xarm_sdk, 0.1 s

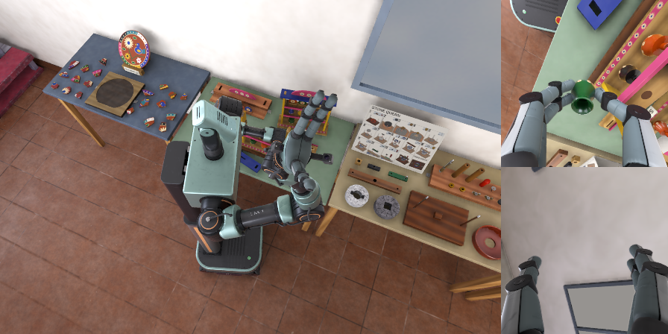R 321 -260 2087, 22 -31 93, 15 95 28, 126, tips 0 -75 146, 12 74 147, -12 74 147. L 306 334 899, 6 2 -100, -15 99 1, 27, tips 0 22 145, 12 -21 147, -12 -23 147. Base. Camera 242 -541 2553, -5 44 -90, 100 7 -3
right.set_servo_cartesian([321.2, -259.9, 2087.0, 16.7, 14.8, -4.6])
right.set_gripper_position(850)
right.move_thumb(0.0, -74.9, 145.6)
right.move_index(11.5, 73.7, 146.7)
right.move_middle(-11.5, 73.7, 146.7)
left.set_servo_cartesian([305.5, 334.5, 898.8, 179.2, 3.9, -171.3])
left.set_gripper_position(183)
left.move_thumb(0.0, 22.1, 145.1)
left.move_index(11.5, -21.5, 146.6)
left.move_middle(-11.5, -22.8, 146.6)
base.move(0.0, 0.0, 0.0)

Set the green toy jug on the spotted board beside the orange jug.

right.set_servo_cartesian([320.8, -258.6, 2087.2, 16.7, 14.8, -4.6])
right.move_index(11.5, 73.6, 146.8)
right.move_middle(-11.5, 73.6, 146.8)
left.set_servo_cartesian([283.4, 373.9, 919.9, 178.8, 2.7, -183.7])
left.set_gripper_position(85)
left.move_thumb(0.0, 11.7, 141.9)
left.move_index(11.5, -13.2, 144.2)
left.move_middle(-11.5, -14.7, 144.6)
